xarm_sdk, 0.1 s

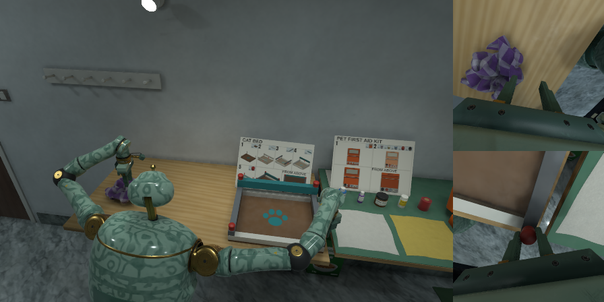R 492 -637 897, -1 0 -100, 65 -76 0, 30. L 454 319 977, -1 0 -100, -94 -34 1, 46. Base. Camera -468 -526 1834, 81 28 -51, 33 -94 0
right.set_servo_cartesian([491.6, -636.7, 897.4, -179.8, 0.6, 40.8])
right.set_gripper_position(228)
left.set_servo_cartesian([453.8, 319.4, 976.9, 179.5, 0.4, -70.2])
left.set_gripper_position(355)
base.move(0.0, 0.0, 0.0)

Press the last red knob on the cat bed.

right.set_servo_cartesian([492.1, -636.8, 887.1, -179.8, 0.6, 40.8])
right.set_gripper_position(3)
left.set_servo_cartesian([454.0, 319.3, 976.7, 179.5, 0.4, -70.2])
base.move(0.0, 0.2, 0.0)
